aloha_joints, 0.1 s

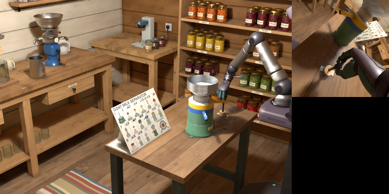R joints 16 43 -9 97 46 64 -139, 484 -63 124, 0 0 -100, 6 100 0, 18, tips 15 30 125, 24 62 126, 6 63 126, -10 40 66, -21 39 60. Torso joints 685. Base. Camera -571 2201 1178, 57 -73 -39, -79 -61 0
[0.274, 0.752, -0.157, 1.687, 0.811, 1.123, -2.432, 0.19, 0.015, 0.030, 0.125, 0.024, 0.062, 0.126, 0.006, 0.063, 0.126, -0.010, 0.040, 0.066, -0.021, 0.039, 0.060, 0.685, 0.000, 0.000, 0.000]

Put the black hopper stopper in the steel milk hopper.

[0.274, 0.752, -0.157, 1.688, 0.811, 1.123, -2.432, 0.03, 0.016, 0.037, 0.122, 0.023, 0.060, 0.125, 0.006, 0.057, 0.124, -0.010, 0.040, 0.066, -0.021, 0.039, 0.059, 0.685, 0.000, 0.000, 0.000]
